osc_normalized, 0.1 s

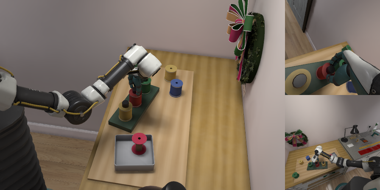R 585 -239 998, 0 -1 -100, 42 91 -1, 36, tips 15 22 124, 24 72 125, 6 72 125, -10 40 66, -22 39 60. Base. Camera -198 -976 1945, 55 49 -67, 69 -73 3

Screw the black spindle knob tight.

[0.003, 0.000, -0.002, 0.010, -0.007, 0.173, 0.25, 0.000, 0.000, 0.000, 0.000, 0.000, 0.000, 0.000, 0.000, 0.000, 0.000, 0.000, 0.000, 0.000, 0.000, 0.000, 0.000, 0.000, 0.000]
